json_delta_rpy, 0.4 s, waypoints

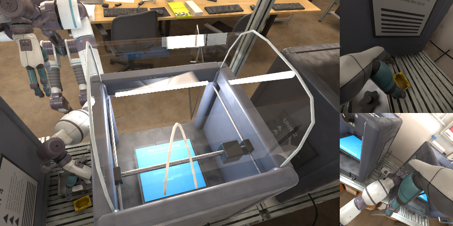R 651 112 435, 0 0 -100, 100 0 0, 119, tips 21 -14 152, 30 130 154, 6 130 155. L 1004 153 54, 62 -12 -77, -8 -99 9, 69, tips 21 3 153, 21 -119 155, 9 -54 93. Camera 1311 372 1023, -56 23 -80, 26 96 9

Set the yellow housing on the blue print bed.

{"right": {"position": {"x": -0.2, "y": 0.0, "z": 0.2}}, "left": {"position": {"x": 18.3, "y": -5.1, "z": -27.5}, "rotation": {"roll": -0.3, "pitch": -1.4, "yaw": -0.7}, "grip": 0.57, "thumb": {"thumb_x": 0.0, "thumb_y": -0.1, "thumb_z": 0.0}, "index": {"index_x": 0.0, "index_y": 0.1, "index_z": 0.0}, "middle": {"middle_x": 0.0, "middle_y": 0.1, "middle_z": 0.0}}}
